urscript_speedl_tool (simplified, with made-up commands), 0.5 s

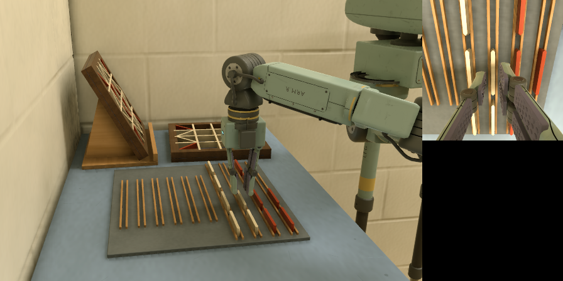R 67 406 897, 0 100 0, 99 0 16, 18. Base. Camera 1281, 0 32 95, 100 0 0

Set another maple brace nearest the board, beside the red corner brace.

speedl(in_tool([-0.001, 0.000, 0.035, 0.00, 0.00, -0.02]), a=5)
rq_move(255)
set_base([0.000, 0.000, 0.000])
